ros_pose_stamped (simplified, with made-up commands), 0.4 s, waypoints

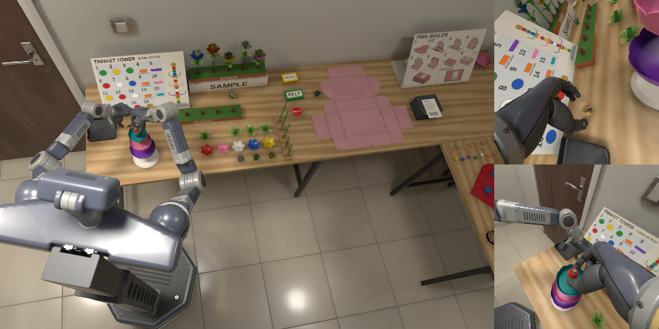R 504 65 278, -32 27 -91, 65 76 0, 10, tips 16 27 125, 16 60 126, 7 43 68, -10 41 60, -22 40 54. L 633 183 68, 0 0 -100, -76 65 0, 48, tips 15 -15 125, 23 -79 126, 6 -78 125, -10 -40 66, -21 -39 59. Base. Camera -198 -405 1685, 41 -1 -91, 17 -98 8
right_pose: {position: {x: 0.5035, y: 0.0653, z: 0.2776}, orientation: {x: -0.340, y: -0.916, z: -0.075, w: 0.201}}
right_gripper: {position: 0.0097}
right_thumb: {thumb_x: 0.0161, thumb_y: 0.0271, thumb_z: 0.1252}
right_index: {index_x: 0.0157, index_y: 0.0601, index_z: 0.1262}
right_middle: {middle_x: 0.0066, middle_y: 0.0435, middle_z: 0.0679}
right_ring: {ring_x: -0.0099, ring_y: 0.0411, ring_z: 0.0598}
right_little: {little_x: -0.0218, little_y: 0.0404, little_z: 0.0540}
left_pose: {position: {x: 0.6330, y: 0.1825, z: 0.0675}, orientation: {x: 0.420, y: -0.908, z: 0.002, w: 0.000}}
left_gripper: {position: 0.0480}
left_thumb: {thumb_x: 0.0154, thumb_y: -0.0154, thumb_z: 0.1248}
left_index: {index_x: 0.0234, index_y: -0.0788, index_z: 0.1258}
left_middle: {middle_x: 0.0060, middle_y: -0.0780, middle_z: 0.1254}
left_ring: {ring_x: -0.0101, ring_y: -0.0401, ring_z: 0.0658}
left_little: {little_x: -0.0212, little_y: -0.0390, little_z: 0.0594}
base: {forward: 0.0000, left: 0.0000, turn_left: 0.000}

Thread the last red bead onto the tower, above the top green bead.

right_pose: {position: {x: 0.5034, y: 0.0657, z: 0.2776}, orientation: {x: -0.340, y: -0.916, z: -0.075, w: 0.201}}
right_gripper: {position: 0.0000}
right_thumb: {thumb_x: 0.0164, thumb_y: 0.0349, thumb_z: 0.1237}
right_index: {index_x: 0.0167, index_y: 0.0530, index_z: 0.1243}
right_middle: {middle_x: 0.0066, middle_y: 0.0435, middle_z: 0.0680}
right_ring: {ring_x: -0.0099, ring_y: 0.0411, ring_z: 0.0599}
right_little: {little_x: -0.0208, little_y: 0.0404, little_z: 0.0538}
left_pose: {position: {x: 0.6343, y: 0.1817, z: 0.0496}, orientation: {x: 0.420, y: -0.908, z: 0.002, w: 0.001}}
left_gripper: {position: 0.0485}
left_thumb: {thumb_x: 0.0153, thumb_y: -0.0148, thumb_z: 0.1248}
left_index: {index_x: 0.0234, index_y: -0.0784, index_z: 0.1258}
left_middle: {middle_x: 0.0060, middle_y: -0.0776, middle_z: 0.1255}
left_ring: {ring_x: -0.0102, ring_y: -0.0402, ring_z: 0.0658}
left_little: {little_x: -0.0209, little_y: -0.0389, little_z: 0.0595}
